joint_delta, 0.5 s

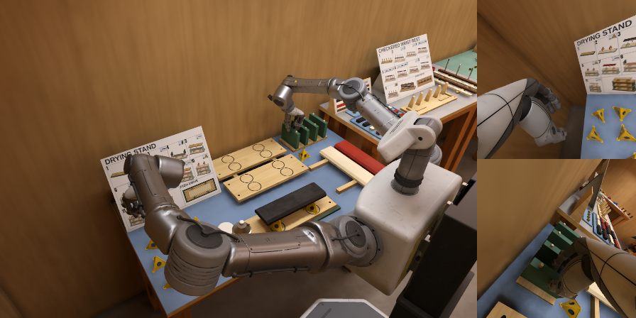R joints 90 48 -110 42 -87 85 -68, 749 -430 98, 2 10 -100, -21 -97 -10, 13, tips 16 36 134, 26 64 136, 7 65 135, -11 44 64. L joints 124 94 -122 99 -98 61 -122, 599 470 283, 0 0 -100, -88 -48 0, 39, tips 14 -23 134, 26 -78 136, 6 -79 135, -10 -43 71. Torso joints 592. Base. Camera -141 785 1085, 57 -54 -62, -70 -72 -1

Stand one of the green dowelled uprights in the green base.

R567534505617501555568487t502524491i498486495m499488495r500503496 L500501500500500500500501t500500500r500499500 B500500500
